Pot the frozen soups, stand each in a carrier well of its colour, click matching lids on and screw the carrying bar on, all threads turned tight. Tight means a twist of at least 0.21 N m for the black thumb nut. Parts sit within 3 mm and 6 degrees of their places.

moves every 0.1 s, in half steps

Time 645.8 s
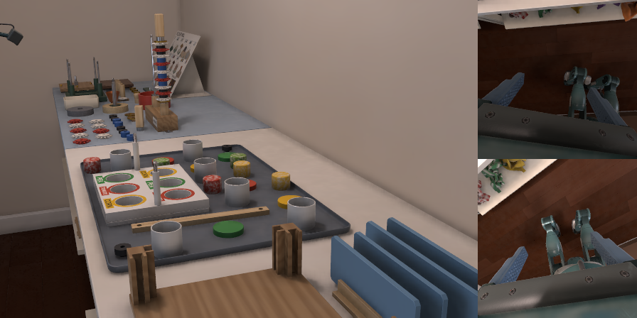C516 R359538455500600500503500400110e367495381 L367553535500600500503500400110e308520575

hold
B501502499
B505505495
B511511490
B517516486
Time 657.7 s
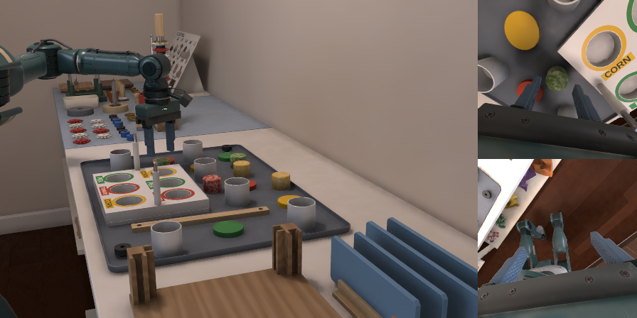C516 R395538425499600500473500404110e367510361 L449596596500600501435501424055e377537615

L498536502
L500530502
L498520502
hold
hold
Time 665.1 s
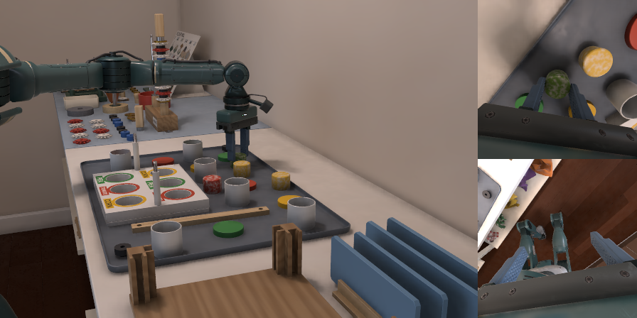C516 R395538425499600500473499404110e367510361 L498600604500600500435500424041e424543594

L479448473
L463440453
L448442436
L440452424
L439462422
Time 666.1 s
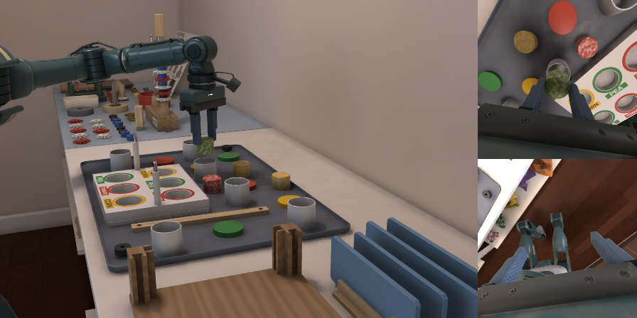C516 R395538425499600500473499404110e368510361 L478584579501600500435501424041e409540605

hold
hold
L500514500500502500500
L500528500
L500534500
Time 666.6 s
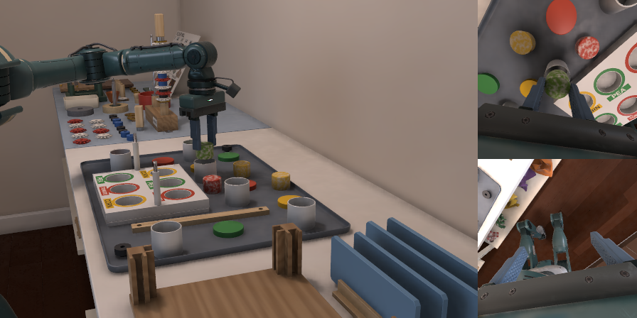C516 R395538425499600500473500404110e367510361 L478588579500600500435500424041e409540605

L500532500
L500528500
L500526500
L500518500
L500510500500500500525
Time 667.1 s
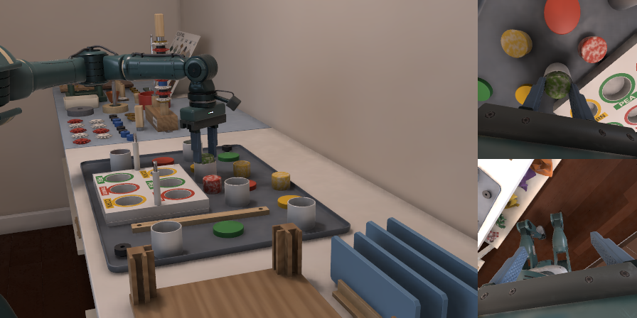C516 R395538425499600500473500404110e367510361 L478594579500600500435500424041e409541605

hold
hold
hold
hold
hold
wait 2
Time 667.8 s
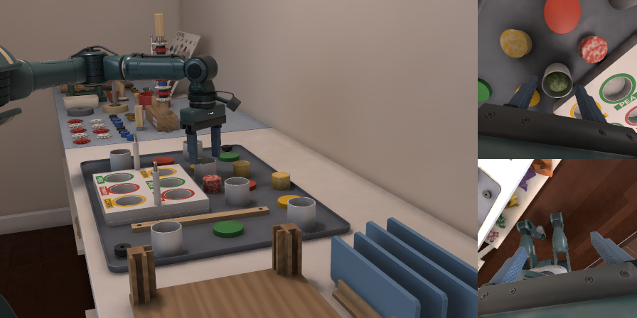C516 R395538425499600500473500404110e367510361 L478595579500600500435500424066e409541605

L506488501
L517476506498498498489
L544478515490490488500e507492497
L569488522482484478500e506494499
L582498527479482471500e507498497
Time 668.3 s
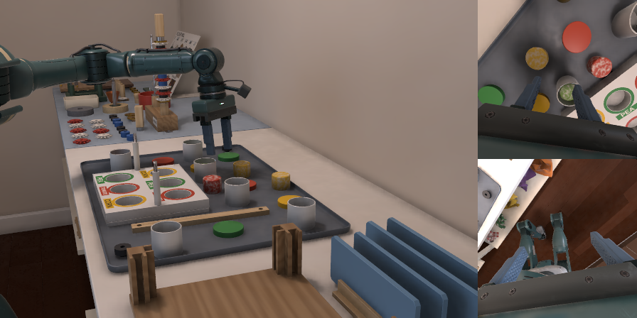C516 R395538425499600500473499404110e367510361 L489591582512599492441500419055e410540604

L578508526481480472500
L557514520486484479500
L534518513493492486500
L515512505
hold
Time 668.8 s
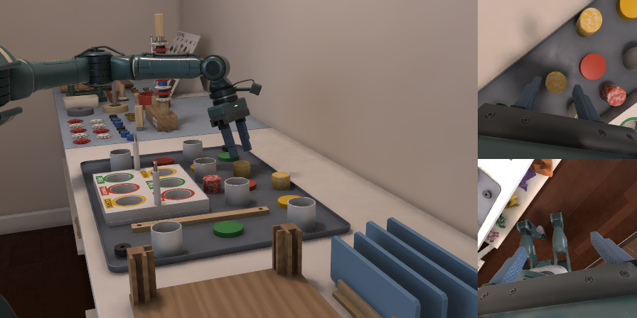C516 R395538425499600500473500404110e367510361 L500594586527595485449501414055e412541603

hold
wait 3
L498502500
L498502500498500500500
L500500500
hold
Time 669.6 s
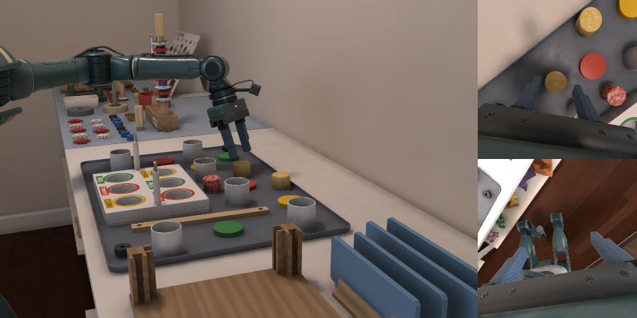C516 R395538425499600500473500404110e367510361 L500594586527595484449500414055e412541604

hold
L500514500
L500530500
L500536502
L500532502
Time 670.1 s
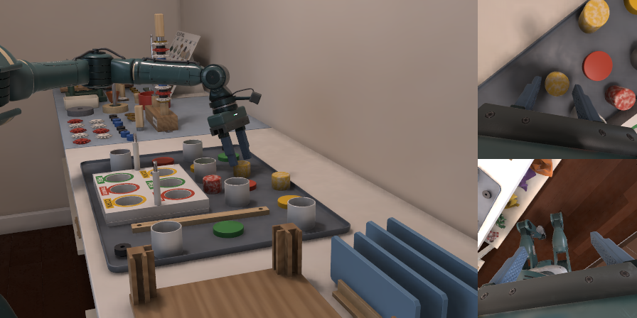C516 R395538425499600500473500404110e367510361 L500600587527595484449500414055e412542603

L500518500
hold
hold
L500500500500500500482
hold
hold
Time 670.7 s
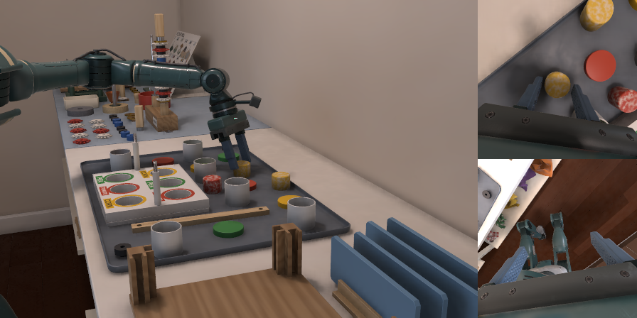C516 R395538425499600500473500404110e367510361 L500601587527595484449500414046e412543603

hold
hold
hold
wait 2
L503480495
L508462481
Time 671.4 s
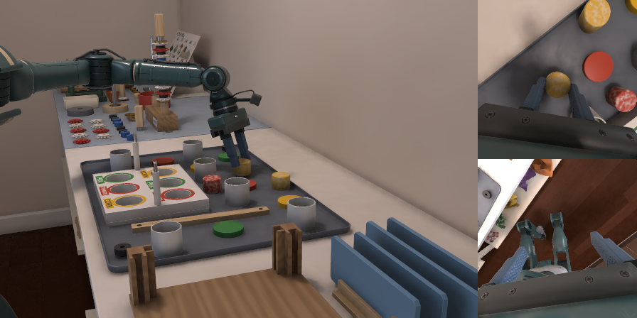C516 R395538425499600500473499404110e367510361 L501598586527595484449500414041e412543603

L517452448
L528452416
L537462393
L540476386
L541482380e563494442
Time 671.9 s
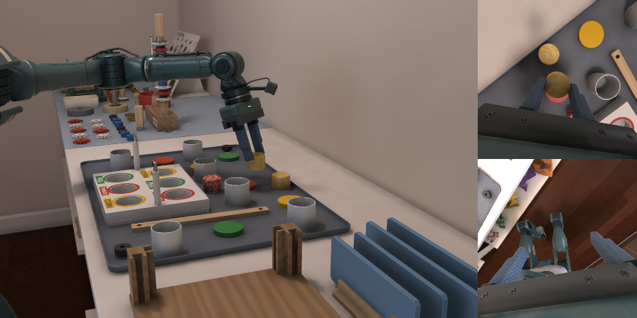C516 R395538425499600500473499404110e368510361 L510589560527595484449500414041e423542595

L542480378e565486434
L541482380
L539482379
L539482381
L541484382
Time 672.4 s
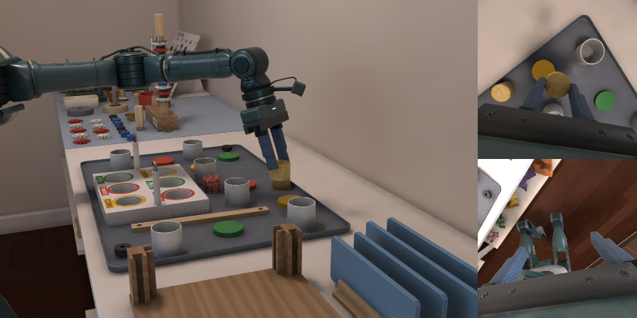C516 R395538425499600500473499404110e368510361 L521584527527595484449500414041e440540573

L538488385
L534492397
L526500426
L515510456
L506508479
